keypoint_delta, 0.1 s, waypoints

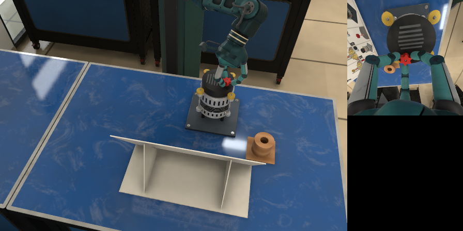R 173 767 770, 0 100 0, 76 0 65, 28, tips 0 -22 151, 20 12 152, -18 11 152. Base. Camera 981, -1 78 63, 100 1 0

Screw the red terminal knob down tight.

R500501500536501480463501522t500498501i500500500m500499500 B500500500
